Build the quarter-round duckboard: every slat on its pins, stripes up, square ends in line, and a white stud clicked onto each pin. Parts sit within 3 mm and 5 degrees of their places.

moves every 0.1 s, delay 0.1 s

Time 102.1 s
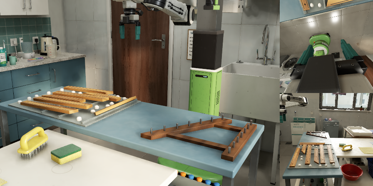C516 R488539674500600500416500555094e520486598

hold
B502500500
B505501500
B510503500
B516504500
B521504500
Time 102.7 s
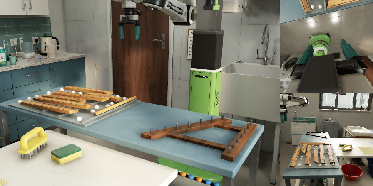C516 R487539671500600500416500555094e519486595

B525505501
B529506501
B532507500
B534508500
B536508501
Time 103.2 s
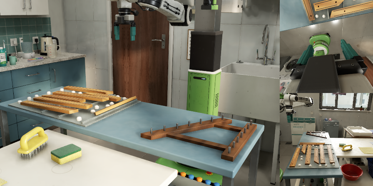C516 R481539655500600500416500555094e514486581

B538508501
B538508500
B537508500
B535507501
B533507501
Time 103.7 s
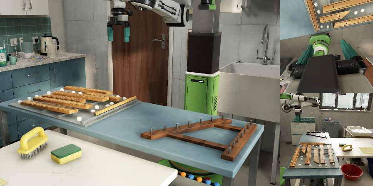C516 R474539635500600500416500554094e506486561

B531507500
B527506500
B522505501
B517503500
B513502500
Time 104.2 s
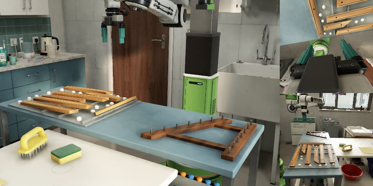C516 R468539621500600500416500554094e501486546

B508502500
hold
hold
hold
hold
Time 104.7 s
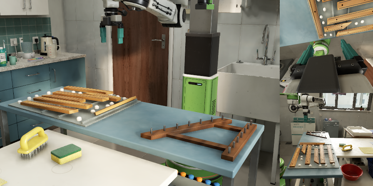C516 R467539618500600500416500554094e499486542

hold
R495504499500504500460
R488510498500509500460
R477520497500516499460
R467527496500523499500
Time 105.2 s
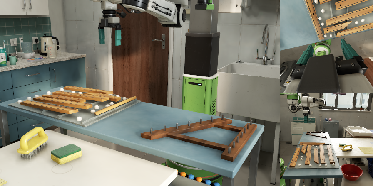C516 R464542618500600500421500562092e498488543

R461532495500527499463
R459534494500529500500
R458536493500530500500e484521509
R458536493500530499500
R457535494500530499500
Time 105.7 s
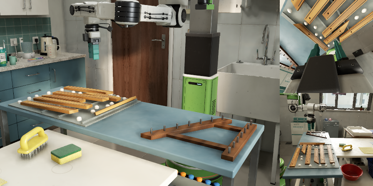C516 R443560614503600500462501592050e489501546

R457535494500531500500
R457535493500531500500
R457535493500530500500e481515518
R457535494500530500500e480516521
R458534494500530500500e481517522
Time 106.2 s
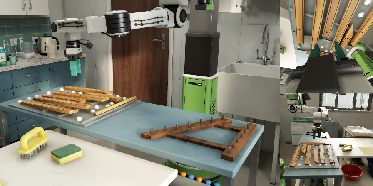C516 R420579611504600498517501599050e479512555

R466531495500528500500e484515520
R473527496500524500500e486511518
R478529496500515500500e488513517
R481533497
R488528498
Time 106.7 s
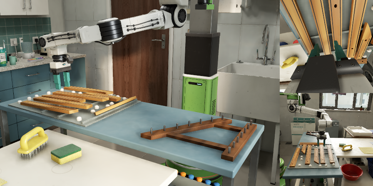C516 R405595608506600497554500584050e470520565

R493517500
R497507500
hold
hold
hold
hold
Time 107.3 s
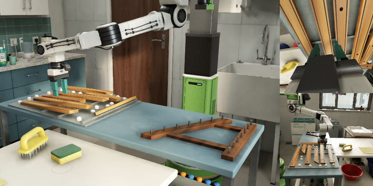C516 R402602608505600497554500584050e469525569

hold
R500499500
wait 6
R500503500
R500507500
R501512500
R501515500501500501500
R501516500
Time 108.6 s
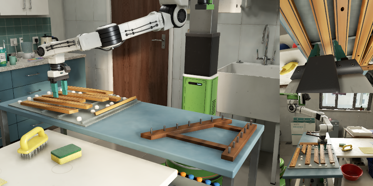C516 R402605607505600497553500584050e469527569

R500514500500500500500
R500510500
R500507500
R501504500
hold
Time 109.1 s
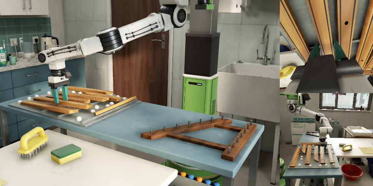C516 R402611607504600497553500585050e469531570

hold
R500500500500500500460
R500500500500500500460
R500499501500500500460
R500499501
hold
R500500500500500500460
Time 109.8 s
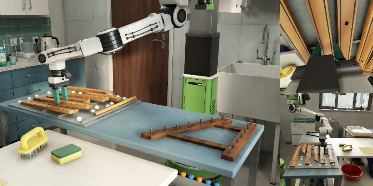C516 R402612607504600497554500584042e469531571

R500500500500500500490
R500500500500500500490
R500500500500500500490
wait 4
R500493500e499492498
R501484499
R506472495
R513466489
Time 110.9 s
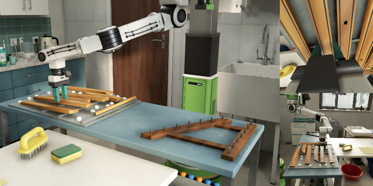C516 R402609607504600497554500584041e469528570

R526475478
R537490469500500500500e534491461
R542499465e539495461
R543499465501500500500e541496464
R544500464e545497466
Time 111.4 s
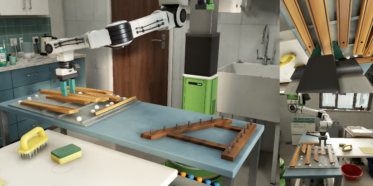C516 R417600595503600497554501584041e483522553

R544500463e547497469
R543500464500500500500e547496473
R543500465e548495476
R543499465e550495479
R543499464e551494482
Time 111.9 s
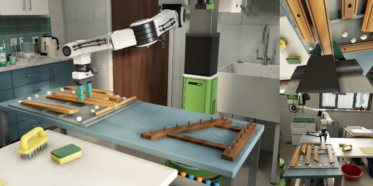C516 R440600576502600498554500584041e508520537

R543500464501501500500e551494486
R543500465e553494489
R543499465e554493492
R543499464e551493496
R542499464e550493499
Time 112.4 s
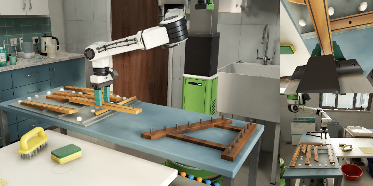C516 R464600558502600499554500584041e536517531

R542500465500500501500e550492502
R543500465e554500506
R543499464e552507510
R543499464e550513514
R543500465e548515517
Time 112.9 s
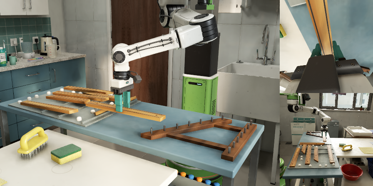C516 R486600539501600499555500584041e564517533

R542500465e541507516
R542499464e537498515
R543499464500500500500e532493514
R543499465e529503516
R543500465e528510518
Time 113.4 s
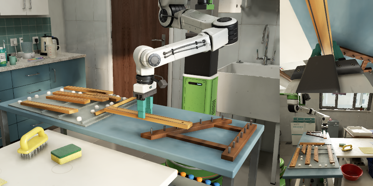C516 R509600520501600499555500584041e586519541

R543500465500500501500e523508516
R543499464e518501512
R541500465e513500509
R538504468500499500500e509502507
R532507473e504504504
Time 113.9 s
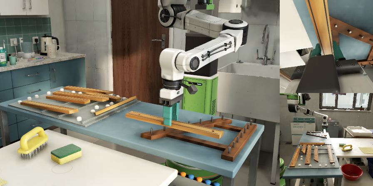C516 R532600501500600500555500583041e597522549

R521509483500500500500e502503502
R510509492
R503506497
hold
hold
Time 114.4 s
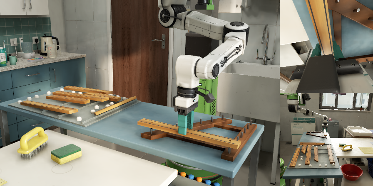C516 R542604493500600500555500584041e598524550

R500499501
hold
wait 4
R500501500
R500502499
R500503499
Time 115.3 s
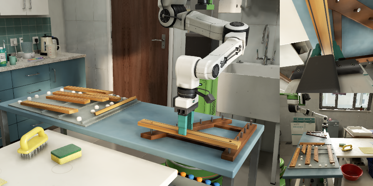C516 R542605493500600500555500584041e598524550

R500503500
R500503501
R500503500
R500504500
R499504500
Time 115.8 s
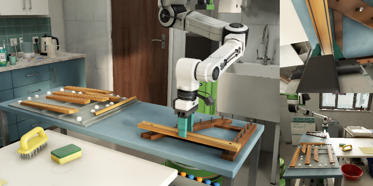C516 R542607493500600500555500584041e597525550

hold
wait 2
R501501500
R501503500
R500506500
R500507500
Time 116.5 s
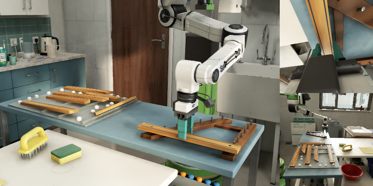C516 R542609493500600500555500584041e597527550

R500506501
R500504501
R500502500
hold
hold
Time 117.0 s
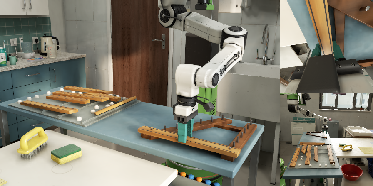C516 R542612493500600500555500584041e596528550

hold
R499500500500500500510
hold
hold
R500500501
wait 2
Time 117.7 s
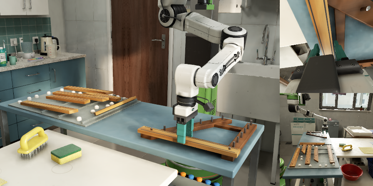C516 R542612493500600500555500584051e596528550

hold
hold
R500492500
R499484501
R494473504e503484498
R486467509e503478497
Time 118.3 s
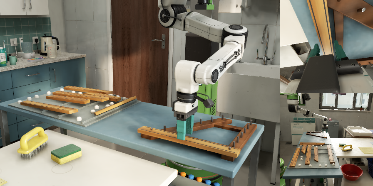C516 R542608493500600500555500584051e597527550

R472476518
R460491526
R454499530
R453499530e478500486
R453500530500500499500
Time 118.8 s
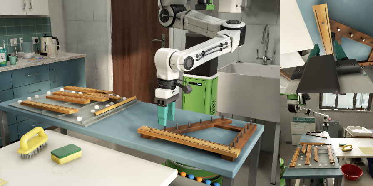C516 R524600505500600500555500584051e594522547

R453500531
R454500531
R454499530499500500500e468503486
R453499530e464503486
R453499530e461504487
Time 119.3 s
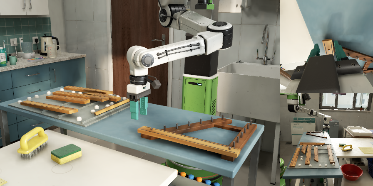C516 R498599521501600499555500584051e579523539

R454500530e457504488
R454500531500500499500e456505490
R453500531e453505492
R453499530
R454499530
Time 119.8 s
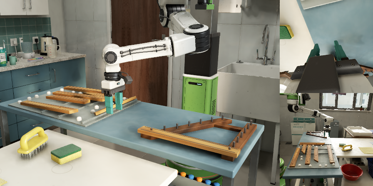C516 R473600536502600499555500584051e556526533

R454499530
R454500530
R454500531499500500500e448502506
R453500531e447499509
R453499530e448499512
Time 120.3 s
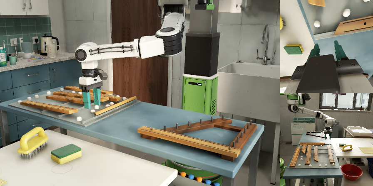C516 R449599552503600498555500584051e529529533

R454500530500500500500
R454499530
R453499530
R454500530499500500500e450498526
R454500531e451496529
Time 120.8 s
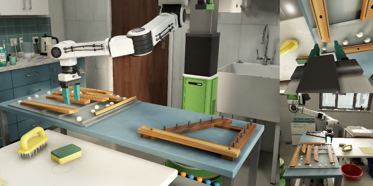C516 R423599568503600498554500584051e502529542

R454499530e453497532
R454499530500500500500e455498536
R454500530e457498540
R457501528e460498542
R464502523
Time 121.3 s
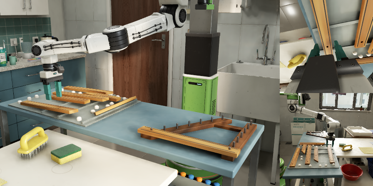C516 R399600584505600498554499584051e477528560

R475505515
R486507508
R495504503499501500500
R499501501
hold
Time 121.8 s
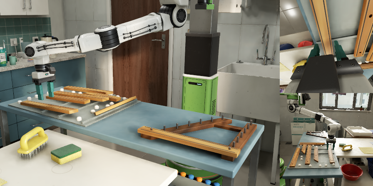C516 R389602590505600497555500583051e466528574

hold
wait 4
R500503500
R500507499
R500512499
R501516500
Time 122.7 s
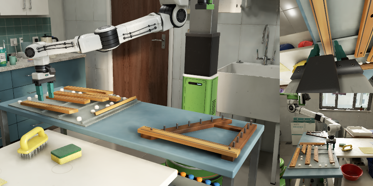C516 R389603590505600497555500583051e466529575

R501516500
R501513500
R500510500
R500507500
R500504499
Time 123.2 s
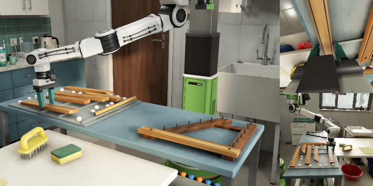C516 R390611589505600497555500583051e466533577

hold
hold
R500499501500499500460
R500499500500499500460
R500499500500500500460
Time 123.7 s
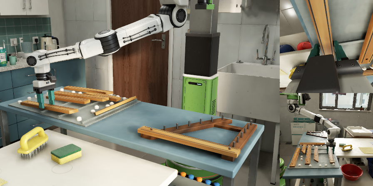C516 R390612589505600497555500584051e466533577

hold
R501500500500500500460
R501500500500500500490
R500500500500500500490
R500500500500500500490
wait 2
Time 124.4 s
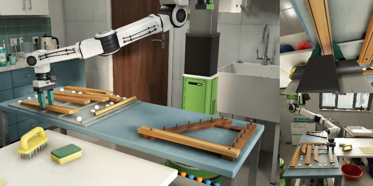C516 R390612589505600497555500584041e466533577

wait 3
R500493500
R501484500
R506472499500499500500e506484483
R514465497500496500500
R529475492500487500500
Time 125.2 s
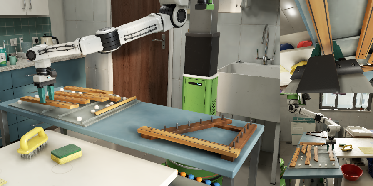C516 R391604589504600497554501584041e467530574

R541490489501478501500
R550498486501474501500
R553499486500473500500e545507461
R554500486500473500500e546506465
R555500486500473500500e548507469
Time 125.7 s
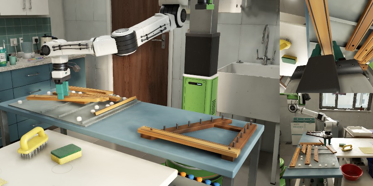C516 R415599583503600498515502599041e486531553

R555499486501473500500e550509473
R555500486501474500500e552510477
R554500485500474500500e553509480
R554500484500473500500e555508484
R554500484500473500500e556508488
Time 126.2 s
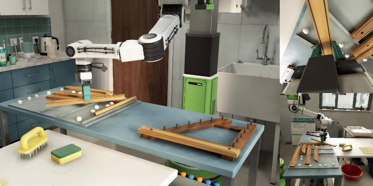C516 R443599575502600499467501594041e513535539

R553499483500473501500e560507491
R552500481500473501500e561507495
R552500480500473500500e562507500
R552500479501473500500e562506505
R551499478500473500500e563503508
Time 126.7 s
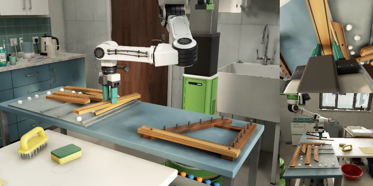C516 R471600565500600500426500567041e545539536

R550499476500472500500e561503513
R549499475500472500500e559501517
R549500474500473500500e557499520
R549500473500473499500e553498523
R548499471500473499500e550499526
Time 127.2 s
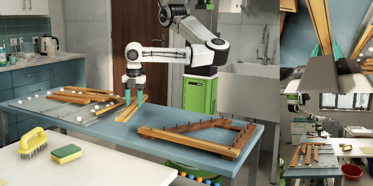C516 R498600552499600500402499522041e578540544

R547499470500473500500e545497527
R546499470500472500500e540497527
R546499469500472500500e535497527
R545499468500473500500e530498526
R545500468500473499500e526498524
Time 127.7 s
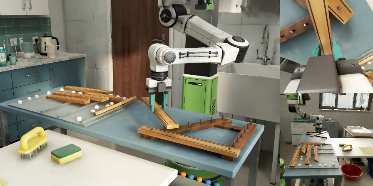C516 R523600536499600500404499471041e601539558

R545500468500473499500e521499522
R545499468500472500500e518499520
R545499468500472500500e515499517
R544500469499474500500e510499513
R536504475499479499500e507500510
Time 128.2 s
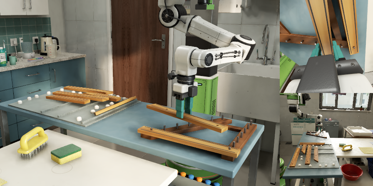C516 R547600519499600501431500428041e612539570

R526507482500485499500e503502506
R516510490500493500500e501504504
R509510495
R504506498
hold
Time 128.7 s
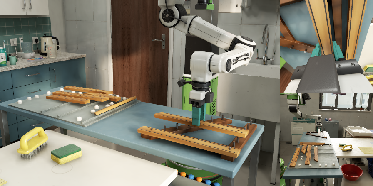C516 R558604513500600500445500417041e614540574

hold
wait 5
R500501500500499500500
R500503500
R500504501
R500504501
